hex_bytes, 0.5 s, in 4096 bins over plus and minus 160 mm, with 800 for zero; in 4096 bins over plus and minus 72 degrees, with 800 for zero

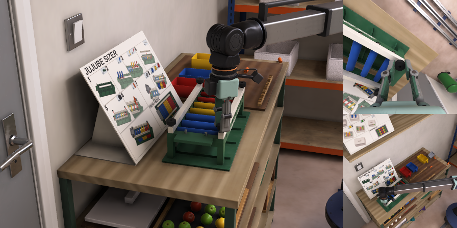R 129 550 1174, 0 100 0, 32 0 -95, 24. Base. Camera 1526, 0 41 91, 100 1 0

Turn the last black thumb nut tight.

7FE8047FE7FE800D83FEE800800800
